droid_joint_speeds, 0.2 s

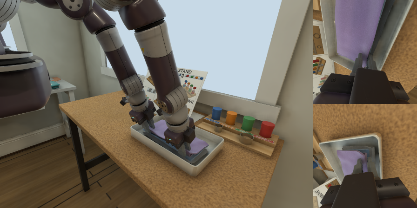R joints 17 28 93 38 82 6 -8, 457 -288 50, 37 -1 -93, -93 0 -37, 18. L joints -42 60 36 61 -70 16 20, 466 -100 53, 39 1 -92, -92 -1 -39, 18. Torso joints 844. Base. Camera 73 -522 393, 67 65 -37, 70 -71 2

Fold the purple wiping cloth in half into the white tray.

[0.01, -0.37, -0.28, 0.74, -0.14, -0.02, 0.12, 0.81, 0.00, -0.21, -0.28, 0.52, 0.37, -0.06, -0.39, 0.81, 0.000, 0.000, 0.000, 0.00]
